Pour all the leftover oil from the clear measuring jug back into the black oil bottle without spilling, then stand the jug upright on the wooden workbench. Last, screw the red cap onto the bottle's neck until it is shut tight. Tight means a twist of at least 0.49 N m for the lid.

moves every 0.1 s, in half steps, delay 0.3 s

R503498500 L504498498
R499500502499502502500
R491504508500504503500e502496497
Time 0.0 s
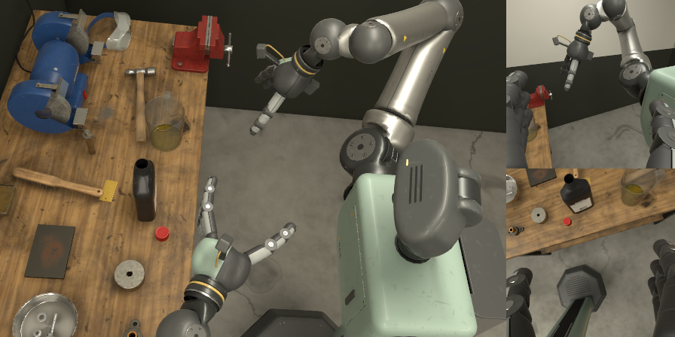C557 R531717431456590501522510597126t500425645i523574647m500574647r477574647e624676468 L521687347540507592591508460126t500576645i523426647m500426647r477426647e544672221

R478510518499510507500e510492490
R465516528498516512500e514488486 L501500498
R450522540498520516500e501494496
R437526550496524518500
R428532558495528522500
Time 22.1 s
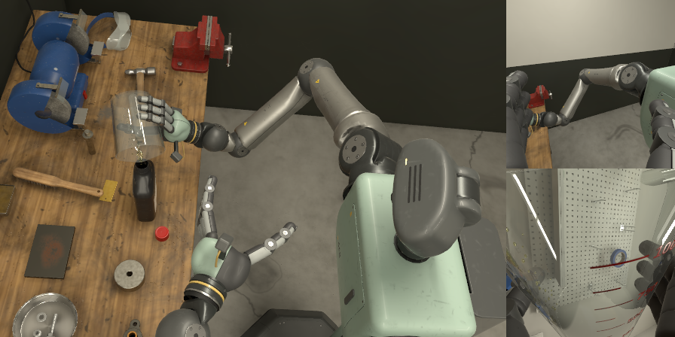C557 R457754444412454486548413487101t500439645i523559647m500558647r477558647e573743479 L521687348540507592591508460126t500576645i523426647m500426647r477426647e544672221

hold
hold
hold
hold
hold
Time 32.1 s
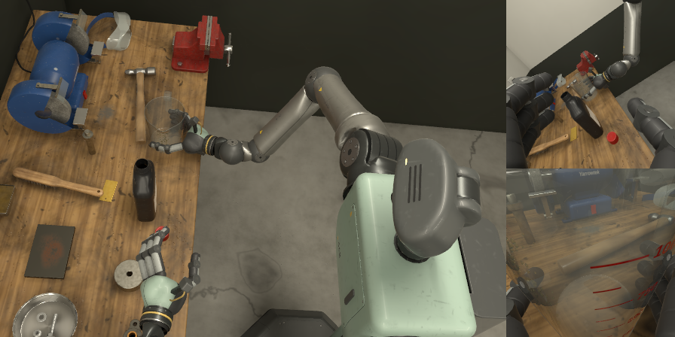C557 R471820485412521542543500590105t500437645i523561647m500560647r477560647e579749478 L488757357514516598582553480081t500551645i523451647m500452647r477452647e521718227

Rt500494500i500506500m500508500r500507500 L458594510495482468500e484556536
Rt500493501i500509500m500510500r500509500 L460592512495482468500
Rt500490500i500509500m500507501r500510500 L461590510495482471500
R501496498i500506500m500506500r500507500 L464580510497482472500
Rm500503500 L471568508497486475500
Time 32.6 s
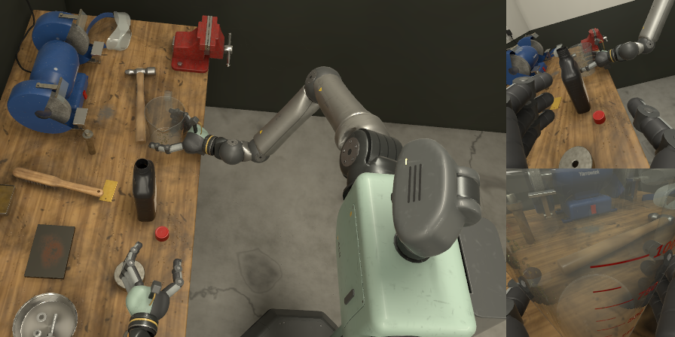C557 R471821485412521542543500590116t500433645i523566647m500566647r477565647e579749478 L476782361504519598597525492081t500551645i523451647m500452647r477452647e517733236

L476554504498488480500
L483538502499490489500
L492524501499494492500e496514518
L496510499
hold
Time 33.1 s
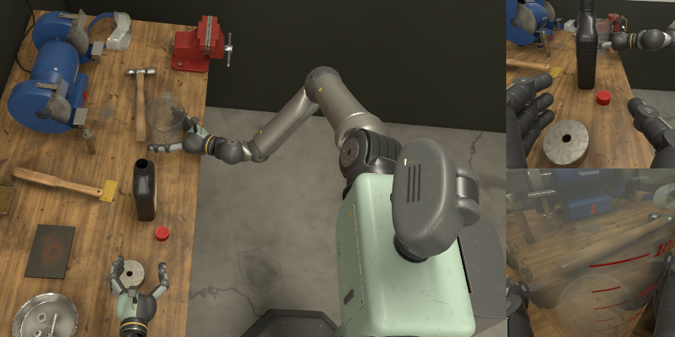C557 R471821485412521542543500590126t500424645i523574647m500574646r477574646e579749478 L467800363496522597600503503081t500551645i523451647m500451647r477452647e516744242

hold
hold
hold
hold
L504496495
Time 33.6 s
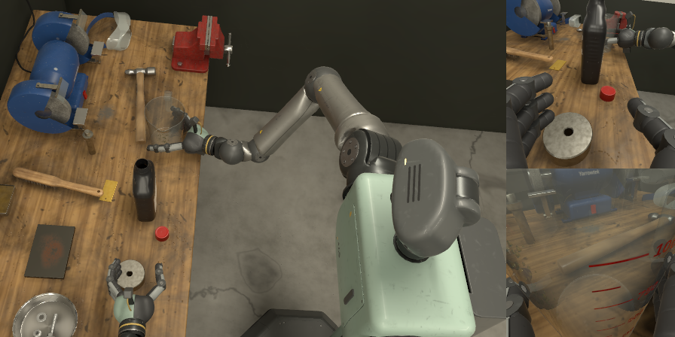C557 R471821485412521542543500590126t500424645i523574647m500574646r477574646e579749478 L466804364495523597600500505081t500551645i523451647m500451647r477452647e516746244

hold
L502496497
hold
hold
R508496496
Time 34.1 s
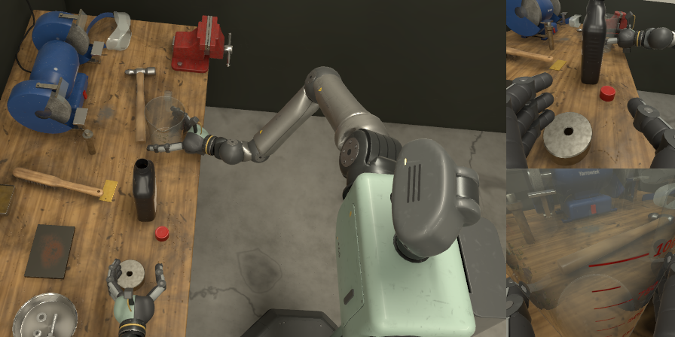C557 R471821485412521542543500590126t500424645i523574647m500574646r477574646e579749478 L466803363495523597600500506081t500551645i523451647m500452647r477452647e516746244

R517496491
R534496483
R549492477
R562486470
R571480465
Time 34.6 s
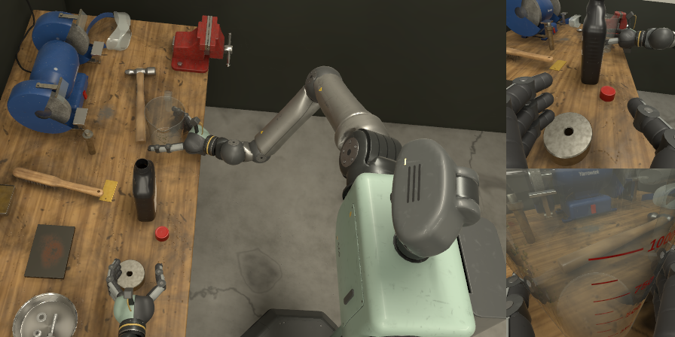C557 R473820484412521542543500590126t500424645i523574647m500574646r477574646e580749479 L466803363495523597600500506081t500551645i523451647m500452647r477452647e516746244

R573476466
R565476470
R549482477
R531486484503500500500t500502500i500498500m500498500r500498500
R515492491522496492500t500506500i500495500m500495500r500494500
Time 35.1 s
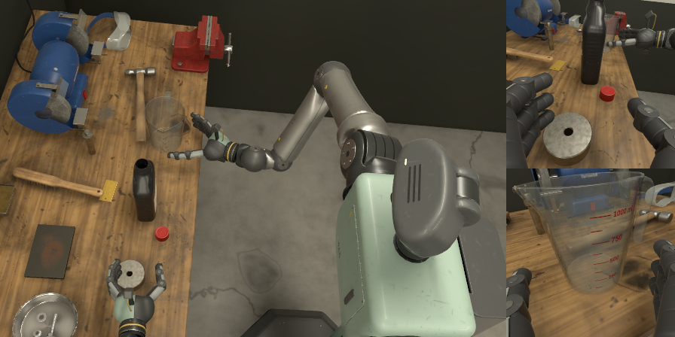C557 R490816476412521542543500590126t500424645i523574647m500574646r477574646e586744481 L466803363495523597600500505081t500551645i523451647m500452647r477452647e516746244

R504496495543490481500t500509500i500492500m500492500r500492500
R501498498566484471500t500510500i500490500m500490500r500490500
R501498498584480462500t500510500i500490500m500490500r500490500
R502498497593478457500t500508500i500490500m500489500r500490500e490498500
R502498497593478457500t500507500i500490500m500489500r500490500
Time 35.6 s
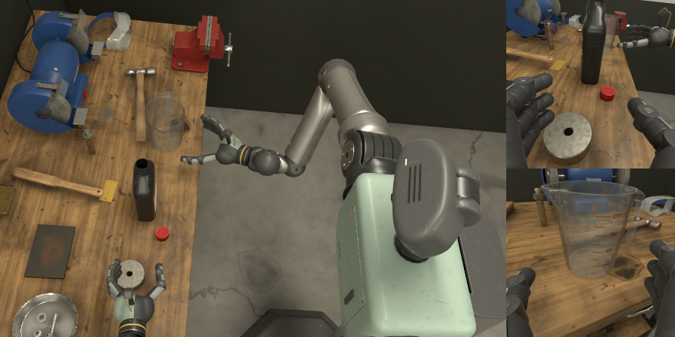C557 R496814474412521542537476590118t500431645i523567647m500567647r477567647e587744481 L466803363495523597600500506081t500551645i523451647m500452647r477452647e516746244

R501498498593478457500t500506500i500489500m500489500r500489500
R502500497595478455500t500506500i500489500m500489500r500489500
R501498498592478458500t500507500i500489500m500489500r500489500
R501496498589478458500t500508500i500489500m500489500r500489500
R501496498577482464500t500509500i500496500m500495500r500495500
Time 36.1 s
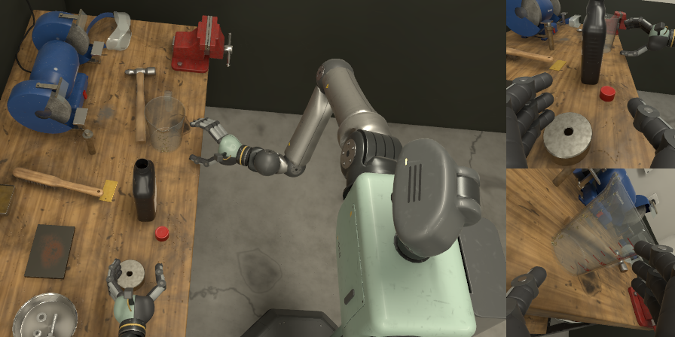C557 R496814474412521542497408539090t500442646i523551647m500550647r477551647e586744481 L466803363495523597600500506081t500551645i523451647m500452647r477452647e516745244

R502496497557486474500t500510500i500496500m500496500r500496500
R503496490532490482500t500510500
R502494481510496487500t500500499
R502492468501498486500t500506499i500494499m500494499r500494499
R502490458501498480500t500501500i500499500m500499500r500499500
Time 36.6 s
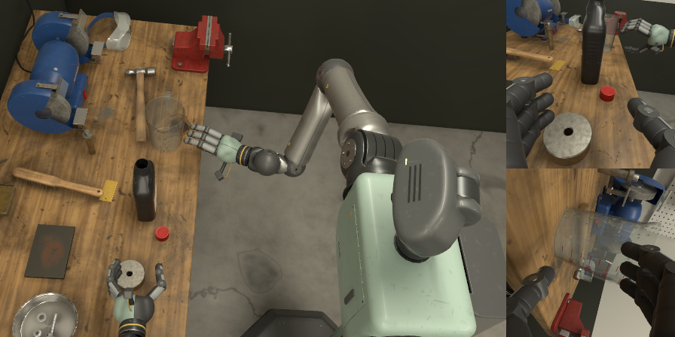C557 R496814473412521542465411471069t500453646i523540647m500539647r477540647e586743481 L466803363495523597600500506081t500551645i523451647m500452647r477452647e516745244

R502490443500496474500t500504500
R501488432499494469500t500503500
R500486426499492463500i500501500
R501486424499492463500
R503488436498492470500
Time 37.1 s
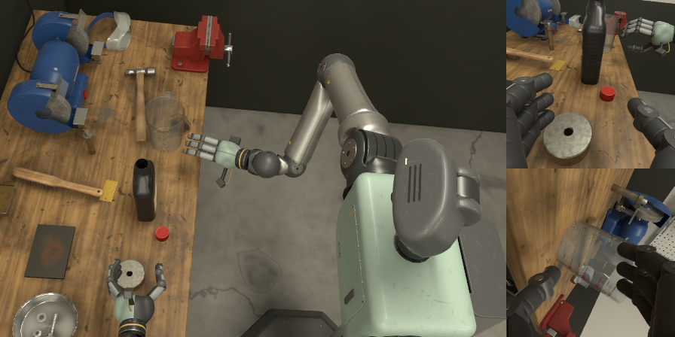C557 R496813462416537539450420468061t500458645i523537647m500537647r477537647e585739483 L466803363495523597600500506081t500551645i523451647m500452647r477452647e516745244

R503492448497492478500
R502492456498492480500
R504494457499494482500
R504496463500494484500
R506498474499496489500
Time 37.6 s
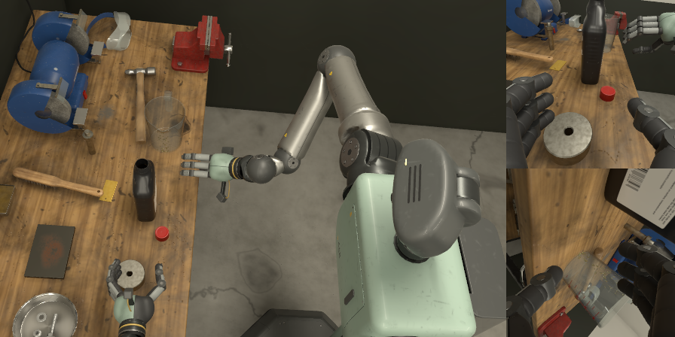C557 R496811446427560534432436465060t500460645i523538647m500537647r477538647e584732484 L466803363495523597600500506081t500551645i523451647m500452647r477452647e516745244

R507500475499496489500
R508502473499494489500
R508500483499496489500
R507502482499498489500e458530492
R507500482499498489500e451540484
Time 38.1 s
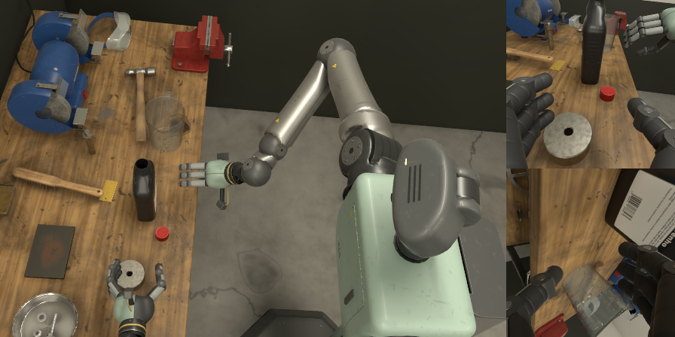C557 R495810438433568530426444463060t500460645i523538647m500537647r477538647e581730484 L466803363495523597600500506081t500551645i523451647m500452647r477452647e516745244

R504498482500498490500e448542482
R504500482502496488500e451540479
R502498481500496487500e449534477
R502498478499496489500e442508480
R502498478500498490500e430484485
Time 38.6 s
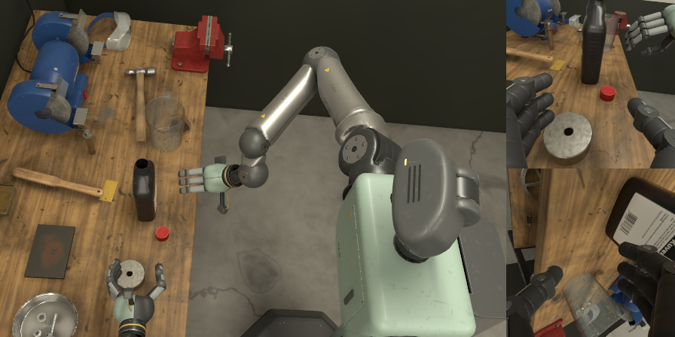C557 R496809433438574528423450461060t500460645i523538647m500537647r477538647e571738481 L466803363495523597600500506081t500551645i523451647m500452647r477452647e516745244

R502496481500498490500e431464484
R503496480500496487500e437454483
R502494478500496487500e438448481
R501492463499492482500e427444470
R500490446497490472500e417440460
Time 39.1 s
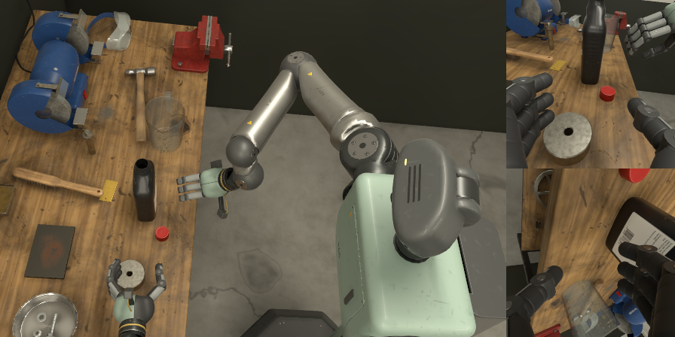C557 R496809427445580525420457459060t500460645i523538647m500537647r477538647e555733476 L466803363495523597600500506081t500551645i523451647m500452647r477452647e516746244

R495488435495488468500e422444453
R491490434493486467500e437452457
R482494439492484465500e444452458
R470498448492484465500e451448456
R457502458489482466500e458454459
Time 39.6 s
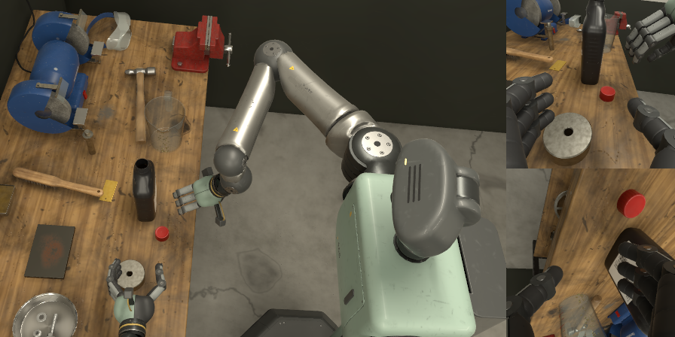C557 R495808414462591517416474453060t500460645i523538647m500537647r477538647e536718466 L466803363495523597600500506081t500551645i523451647m500451647r477452647e516746244

R449506467488484470500e464472461 L503498500
R450506476487486474500e469490465
R457506484491488480500e472500468
R467504489494492485500
R479502494495496491500
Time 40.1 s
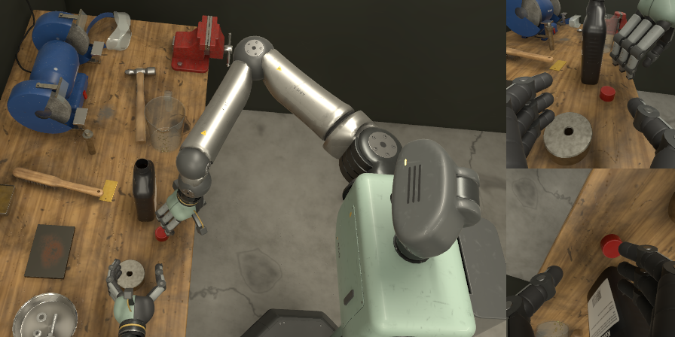C557 R486809402487599506419493442060t500460645i523538647m500537647r477538647e527709457 L466803363495523597600500506081t500551645i523451647m500451647r477452647e516745244

R492500497497498495500
hold
R503498500
hold
hold
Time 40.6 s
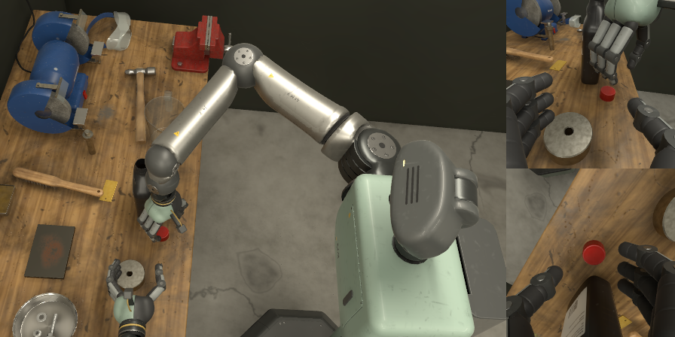C557 R478810400500600499423500437060t500460645i523538647m500537647r477538647e522709451 L466803363495523597600500506081t500551645i523451647m500452647r477452647e516745244

hold
hold
R502500501
hold
hold
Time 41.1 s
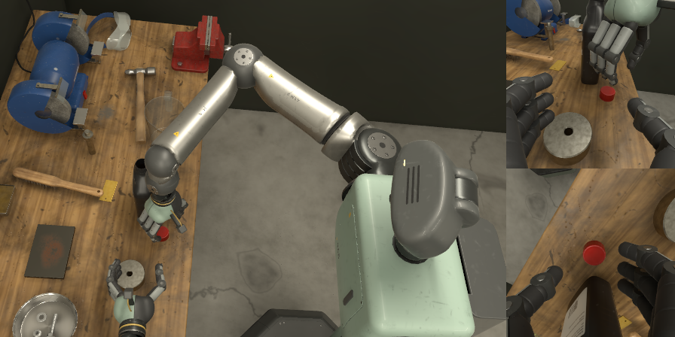C557 R478810400500600500422500437060t500460645i523538647m500537647r477538647e522709451 L466803363495523597600500506081t500551645i523451647m500451647r477452647e516746244

hold
R499512502t500503500i500497500m500498500r500497500
R493530505i500498500r500498500
R488552508t500510498i500495499m500495499r500495499
R487564510t500502500i500498500m500499500r500499500
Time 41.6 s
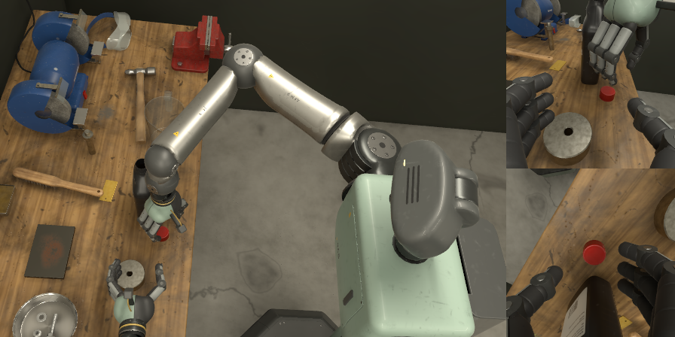C557 R478811400500600500422500437060t500460645i523538647m500537647r477538647e522710451 L466803363495523597600500506081t500551645i523451647m500452647r477452647e516746244

R491558508
R496546502
R500528500
R503516500
R503506500
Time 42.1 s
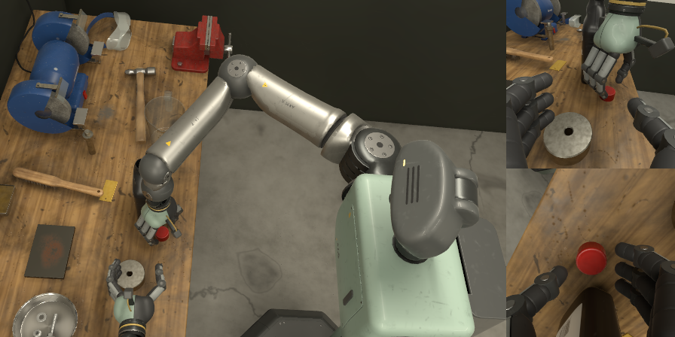C557 R475825402501600500422500437053t500464645i523535647m500535647r477535647e519718449 L466803363495523597600500506081t500551645i523451647m500452647r477452647e516746244

hold
hold
Rt500502500i500498500m500498500r500498500
Rt500505500i500495500m500495500r500495500
Rt500509500i500491500m500491500r500491500
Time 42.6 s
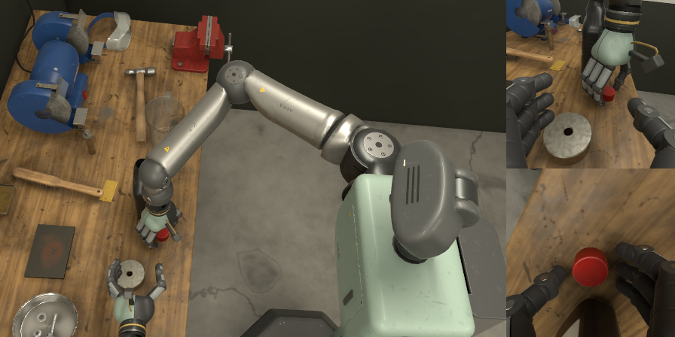C557 R475829402500600500422500437054t500464645i523535647m500535647r477535647e519720448 L466803363495523597600500506081t500551645i523451647m500451647r477452647e516746244

Rt500511500i500489500m500489500r500489500
Rt500512500i500488500m500488500r500488500
Rt500512500i500488500m500488500r500488500
Rt500500499i500488500m500500499r500488500
Rt500506498i500498499m500494498r500499499
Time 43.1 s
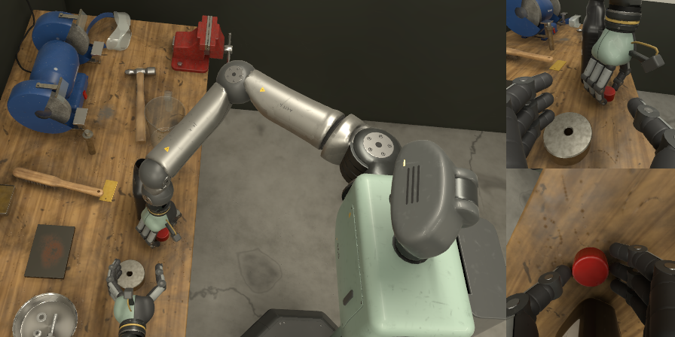C557 R475829402500600500422500437036t500472645i523525647m500526647r477526647e519720448 L466803363495523597600500506081t500551645i523451647m500452647r477452647e516746244

Rt500516494i500496497m500489496r500497497
Rt500522492i500495496m500488496r500496497
Rt500520493i500493497m500487496r500496498
Rt500517494i500491497m500485496
Rm500483496
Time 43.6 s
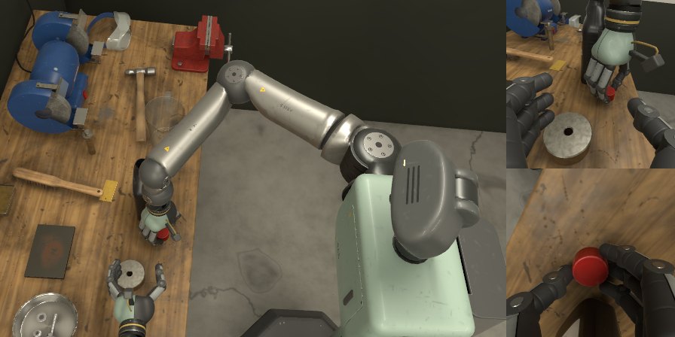C557 R475829402500600500422500437033t500474645i523518647m500525647r477516646e519720448 L466803363495523597600500506081t500551645i523451647m500451647r477452647e516746244

hold
hold
R502488497t500517494i500489497m500482495r500499500
R504476495t500518494r500498500e495486496
R505458494e497474500
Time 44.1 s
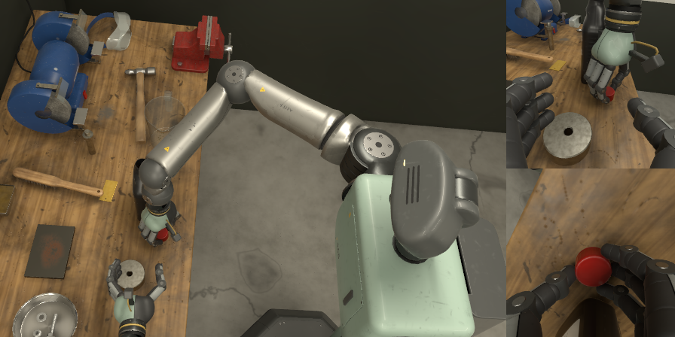C557 R475829402500600500422500437032t500477644i523520646m500527647r477512644e519720448 L466803363495523597600500506081t500551645i523451647m500451647r477452647e516746244

R508440493500498500500e503468502 L504498501
R509422492500494500500e505460504 L504500511
R507408491500490500500 L502502527500498500500
R505396494500486500500t500519493i500488496m500481495e509436502 L501504550
R506394499501480498500t500521491i500487495m500480494r500498499e509420495 L501506570500496500500
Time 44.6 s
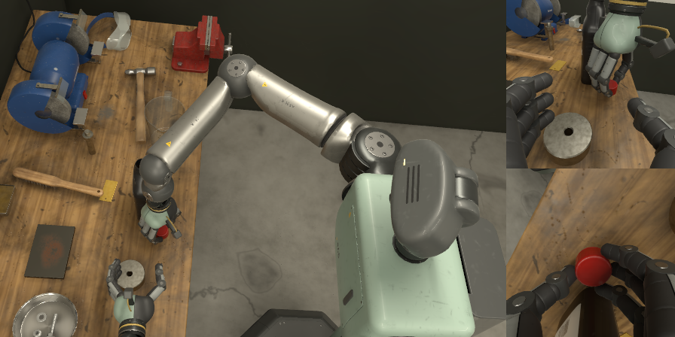C557 R476818401500600500423500436032t500478645i523520647m500527647r477511644e521712450 L466803364495523597600500506081t500551645i523451647m500451647r477452647e516746244

R503390502501472498500t500524490i500485495m500478494r500497499e514408488 L503508592500496500500e491536569
R502392507501468498500t500525489m500477493r500496498e519418492 L503512602499496502500
R500396513500466500500e523424493 L505512606500496500500e497544587
R498402522500466500500t500522491i500486495m500478494r500500499e528430494 L502510607500496500500
R495412535501466498500t500524490i500484495m500477493r500499500e527446498 L502512601500496500500
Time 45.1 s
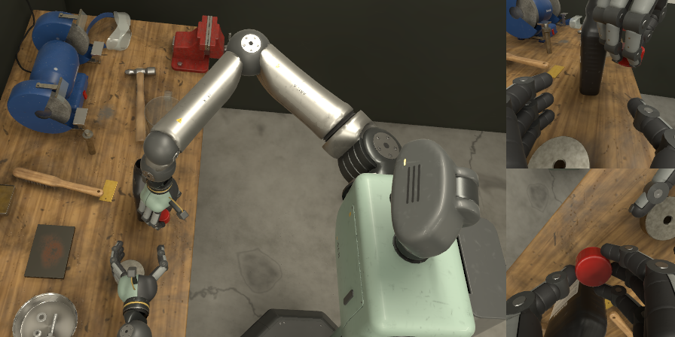C557 R476793400500600500435500424032t500478644i523520646m500527647r477509643e524695451 L466805379493522597600500507081t500551645i523451647m500451647r477451647e514750255

R491424549501466498500t500522491i500486495m500478493r500501501e526460503 L499508594500496500500e509530594
R489440563501468498500t500524489i500484494m500477492r500499500e530458501 L498508583
R485450570500472500500t500524490e527464501 L498508573
R486460566500476500500e520478503 L498502557
R491472557500480500500t500522491i500486495m500478493r500501500e510490503 L499500540
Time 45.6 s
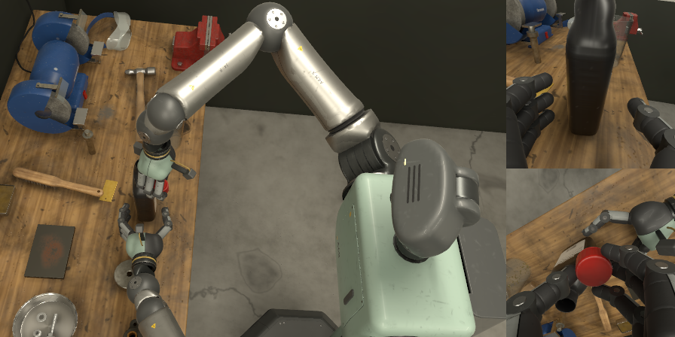C557 R475768408500600500462500407032t500478644i523520647m500528648r477507642e533678452 L465808408490522597600500510081t500551645i523451647m500451647r477451647e514760280

R493482541501486498500t500516494i500489496m500481494r500504501 L499498524
R496488525503488500500 L500496513t500498500i500502500m500502500r500502500
R499494507502472501500 Lt500494500i500505500m500505500r500505500
R501496498500452500500m500481495 L501496498
R504498498500430500500 Lt500496500i500505500m500505500r500505500
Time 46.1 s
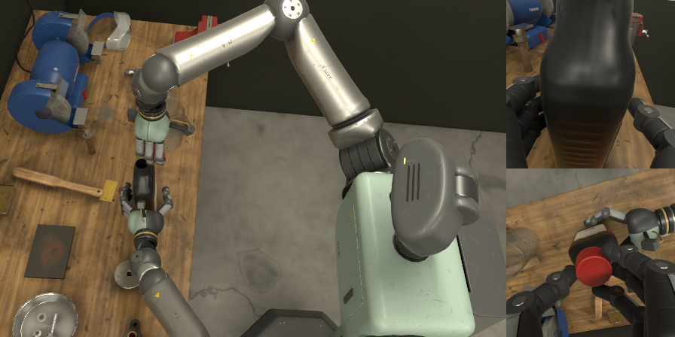C557 R471759425500600499483499402032t500478644i523520647m500528647r477508642e539673453 L464810423490522597599500510081t500551645i523451647m500451647r477451647e516761296

R504498498500412500500t500518493i500488496e498484486 Li500505500m500505500r500505500
R504498498500404500500t500521492i500487496m500479494r500498500 Li500505500m500505500r500505500
R502496497500400500500t500523490i500485495m500478493r500497499 Lt500498499i500505500m500505500r500505500
R502498497500402500500t500524490m500477493r500496499e493500492 Lt500496500i500505500m500505500r500505500
R502498497500402500500 Lt500496500i500505500m500505500r500499500
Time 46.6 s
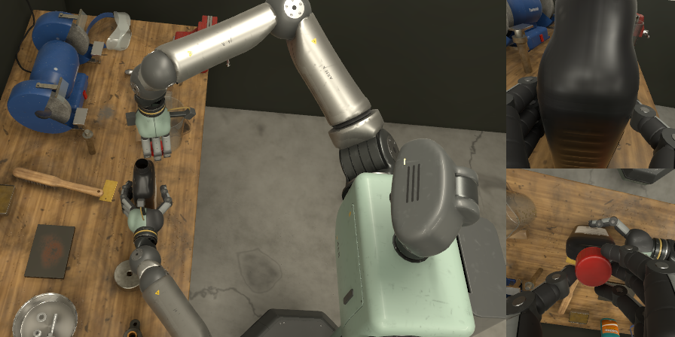C557 R471759427500600500542500409032t500478644i523520646m500527647r477511643e540669452 L464810424490522597599500511069t500546645i523458647m500458647r477458647e516761298

R502498497500400500500 L504498498t500495500i500505500m500505500r500499500
R502496497500402500500e492504497 Lt500495500i500505500m500499500
R504498498500404500500 Lt500495500i500499500m500499500
R503500500500402500500e492504497 Lt500495500i500499500
R502498497500400500500e491502495 Lt500495500
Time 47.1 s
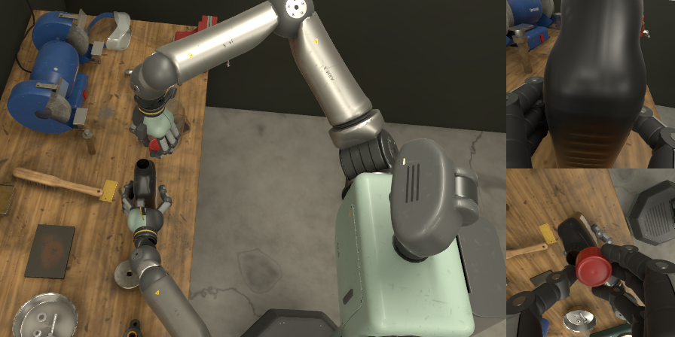C557 R470759426500600500598500480032t500478644i523520646m500527647r477507642e540668451 L464810424490522597599500511060t500541645i523464647m500464647r477460647e516761297

R504498498501402498500 Lt500495500
R502496497500402500500e492504497 Lt500495500
R502496497500402500500 Lt500495499i500503500m500503500r500503500
R504498498500402500500 Lt500485496i500510499m500509499r500509499
R502498497500404500500e492504497 Lt500476492i500515497m500515497r500514498
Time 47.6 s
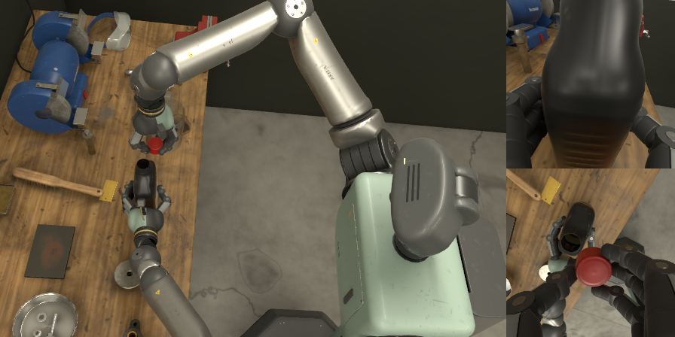C557 R471759427500600500575500566032t500478644i523520646m500527647r477507642e540668451 L464810424490522597599500511055t500535645i523463647m500462647r477460647e516761298

R502498497500418500500 Lt500473491i500517497m500516497r500514498
R504498498498440499500 Lt500472491i500518497m500517497r500515498
R504496498500468500500
Rt500521492m500478493r500502501
R502498497t500516495i500488496m500481494r500504502
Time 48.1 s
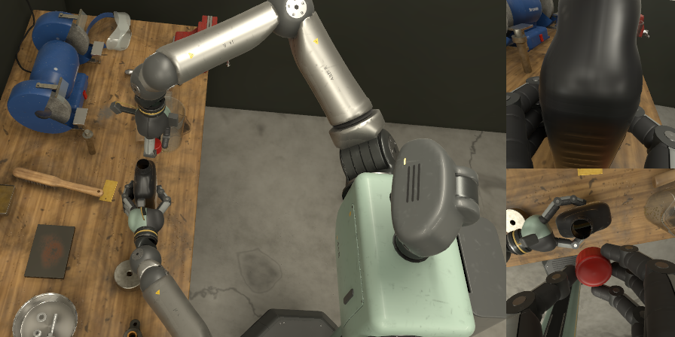C557 R471759427500600500507500600032t500478644i523520646m500527647r477507642e540668451 L464810424490522597599500511050t500532644i523465646m500464646r477464646e516761298

hold
hold
Rt500517494i500489496r500501500
R504498495
hold
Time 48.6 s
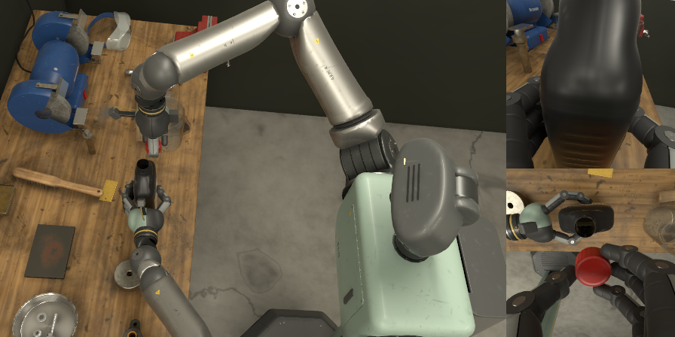C557 R471759427500600500493500600032t500477645i523519646m500527647r477510644e541668451 L464810424490522597599500511050t500532644i523465647m500465646r477464646e516761298

hold
hold
R497504495
R489512491
R480526489e467524489
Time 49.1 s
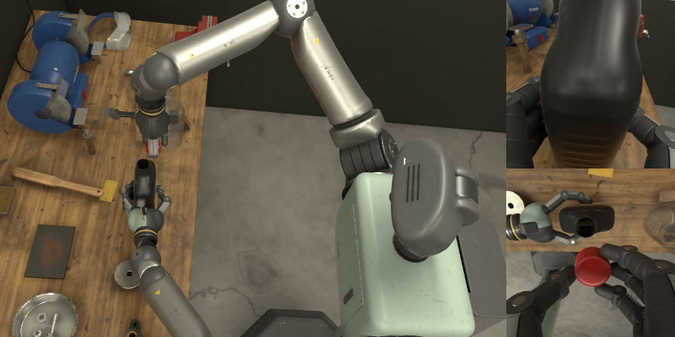C557 R471759426500600500493500600032t500477645i523519646m500527647r477510644e541668451 L464810424490522597599500511050t500532644i523465647m500465646r477464646e516761297

R476536489500498500500e461536492
R479540488e463534491
R485536490
R495526493
R500516497
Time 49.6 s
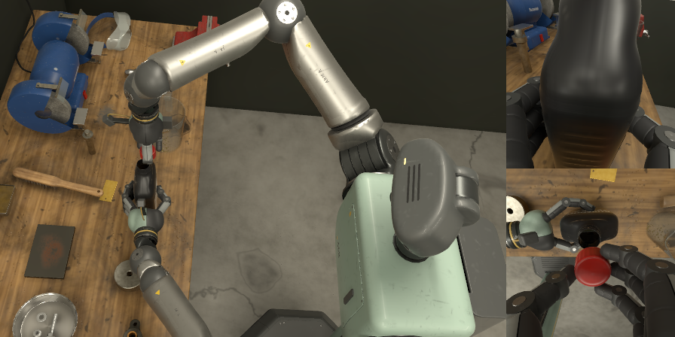C557 R466765424500600500492500600032t500477645i523519646m500527647r477510644e534673449 L464810424490522597599500511050t500532644i523466647m500465646r477464646e516761298

hold
hold
hold
R504500498
R503504500
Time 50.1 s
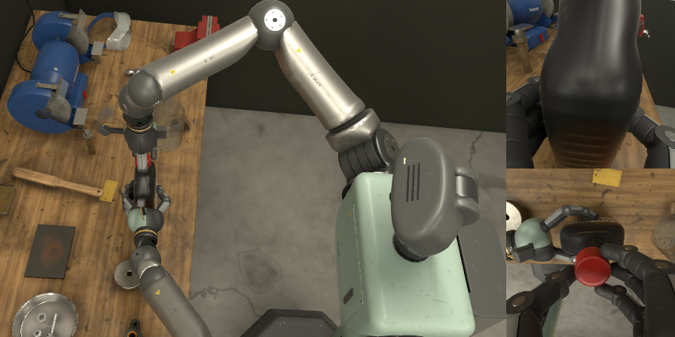C557 R464771424500600500492500600032t500477645i523519646m500527647r477510644e532676449 L464810424490522597599500511050t500532644i523465647m500465646r477464646e516761298

R501506498
R501506498
R502504497500508500500
R504504498500520500500
R502504497500530500500
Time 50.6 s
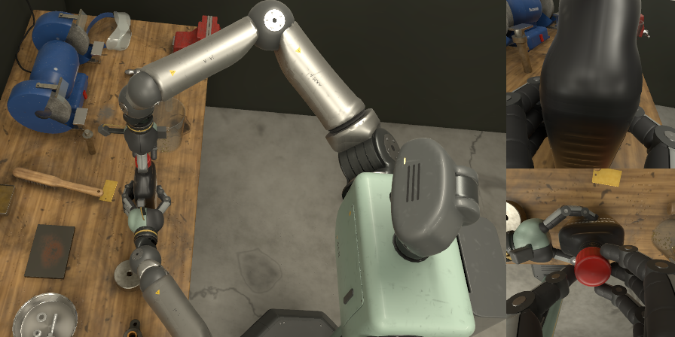C557 R464772424500600500492500600032t500477645i523519646m500527647r477510644e532676449 L464810424490522597599500511050t500532644i523465647m500465646r477464646e516761298

R502504497500532500500
R502504497502524501500
R504506498502512501500
R504506498500496500500
R502504497500480500500
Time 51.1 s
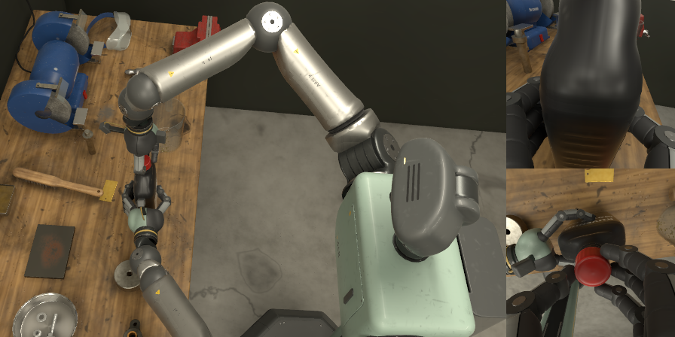C557 R464774424500600500514500599032t500477645i523519646m500527647r477510644e531679450 L464810424490522597599500511050t500532644i523466647m500465646r477464646e516761298

R502504497500470500500
R502504497500468500500
R502504497500476500500
R502504497500488500500
R504504498
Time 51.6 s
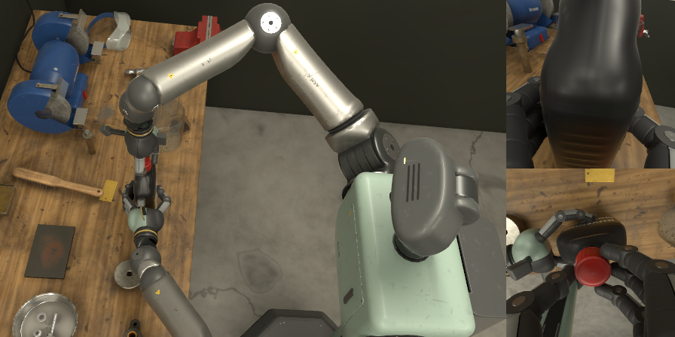C557 R464776424500600500501500600032t500477645i523519646m500527647r477510644e531679450 L464810424490522597599500511050t500532644i523466647m500465646r477464646e516761298

R504504498
R502506497t500520492i500488496m500480494r500499499
Rt500523491i500487496m500479494r500498499
Rt500525490i500486495m500477493r500497499
Rr500497499
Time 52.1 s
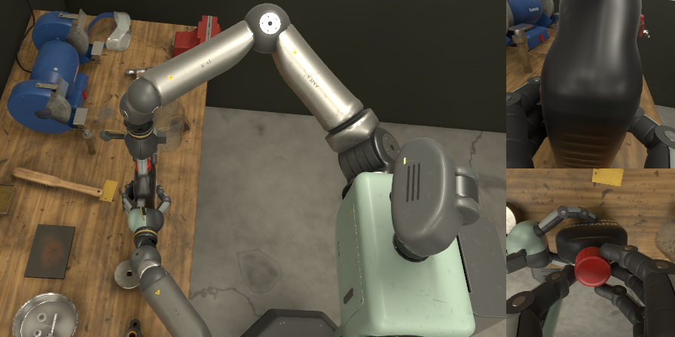C557 R464777424500600500493500600032t500477645i523519646m500527647r477510644e530679450 L464810424490522597599500511050t500532644i523465647m500465646r477464646e516761298

hold
hold
R504504498500506500500
R504504498500516500500
R502502497500530500500
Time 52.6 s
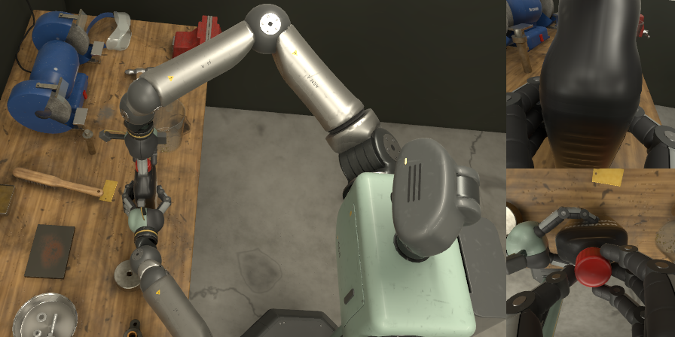C557 R464777424500600500493500600032t500478645i523519646m500527647r477507642e530679449 L464810424490522597599500511050t500532644i523465647m500465646r477464646e516761298

R501502496500544500500
R501504496500560500500
R501502496500574500500
R501502496499582502500
R501504496499586502500
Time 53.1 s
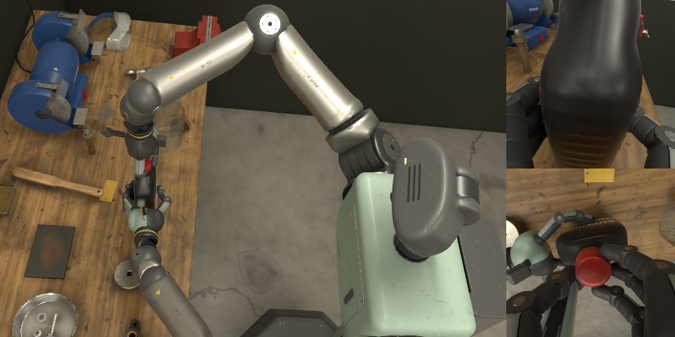C557 R464777424500600500519500598032t500478645i523519646m500527647r477507642e530681450 L464810424490522597599500511049t500532644i523466647m500465646r477464646e516761298

R501502496500586500500
R501502496500586500500
R498502496499588502500
R500502497499586502500
R501502498500588500500
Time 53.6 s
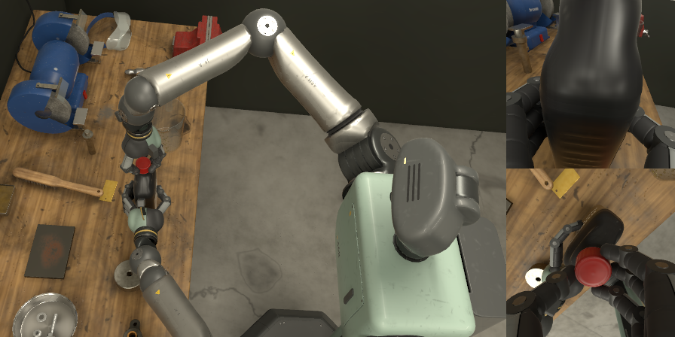C557 R463777424500600500582500558032t500478645i523519646m500527647r477507642e529686452 L464810424490522597599500511050t500532644i523466647m500465646r477464647e516761298

R501502498500588500500
R501502498499588502500
R501502498499586502500
R500504500500588500500
R500502500500588500500
